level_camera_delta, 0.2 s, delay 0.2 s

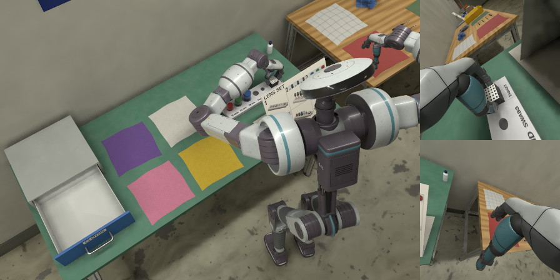R 745 1461 1403, 0 100 0, -14 0 99, 119, tips 21 -14 152, 30 130 154, 6 130 155. L 280 1684 1458, -1 100 1, -82 -1 -57, 45, tips 21 -24 153, 30 -89 155, 6 -90 154. Base. Camera 1742, -4 85 53, 100 5 0

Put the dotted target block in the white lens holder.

R500500500t500500500i500500500 L500505500500500500485t501486498i500509498m500504499 B500500500
